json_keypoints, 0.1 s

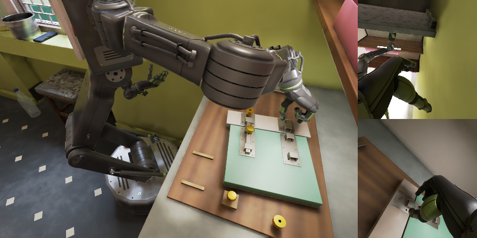R 498 -446 888, -5 -3 -100, 78 -62 -2, 22, tips 15 21 125, 15 73 126, 7 43 74, -10 40 66, -22 39 59. L 228 188 798, 62 28 73, -45 89 3, 96, tips 15 12 123, 21 -106 124, 4 -106 125, -13 -107 122, -28 -104 102. Base. Camera -2 -711 1344, 24 65 -72, 92 -38 -3
{"right": {"points": [503.8, -443.0, 1008.2, 481.3, -433.2, 888.8, 514.2, -459.4, 887.9], "thumb": [14.8, 21.0, 124.6], "index": [15.4, 72.7, 125.5], "middle": [6.6, 43.4, 74.3], "ring": [-9.7, 40.0, 66.1], "little": [-21.7, 39.4, 59.0]}, "left": {"points": [153.3, 154.0, 709.9, 201.8, 239.9, 799.5, 253.8, 136.3, 795.6], "thumb": [15.0, 12.1, 123.1], "index": [21.1, -105.7, 124.2], "middle": [4.0, -106.3, 125.3], "ring": [-12.5, -106.9, 121.6], "little": [-28.1, -104.4, 102.2]}, "base": [0.0, 0.0, 0.000]}

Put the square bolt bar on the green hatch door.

{"right": {"points": [503.5, -443.0, 1011.3, 480.8, -433.2, 892.0, 513.6, -459.2, 891.0], "thumb": [15.0, 21.0, 124.6], "index": [15.1, 72.8, 125.5], "middle": [5.8, 43.4, 73.6], "ring": [-9.8, 40.0, 66.2], "little": [-21.2, 39.4, 58.6]}, "left": {"points": [153.5, 153.9, 709.8, 202.0, 239.8, 799.4, 254.0, 136.2, 795.6]}}
